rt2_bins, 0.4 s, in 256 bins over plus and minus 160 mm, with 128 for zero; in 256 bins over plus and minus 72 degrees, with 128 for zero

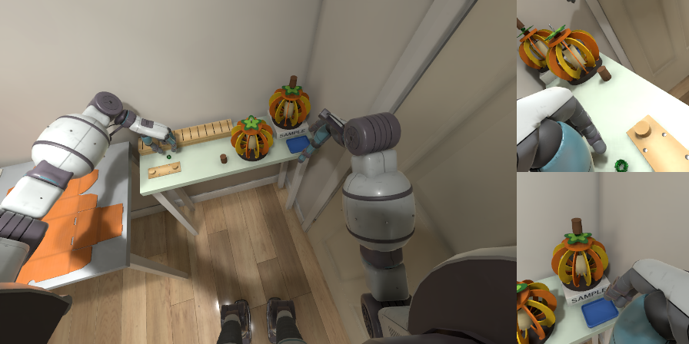R 537 -196 211, 12 46 -88, 88 -46 -12, 119, tips 21 -14 152, 30 130 154, 6 130 155. L 673 343 41, 0 -2 -100, -7 100 -2, 17, tips 21 -32 154, 23 -85 155, 8 -54 93. Base. Camera 114 -4 758, 51 -3 -86, -6 -100 0

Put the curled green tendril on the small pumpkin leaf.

0 128 128 128 128 128 128 0 128 128 128 128 128 128 128 128 128 119 128 114 128 128 128 218 128 128 128 128 128 128 128 128 128 128 128 128
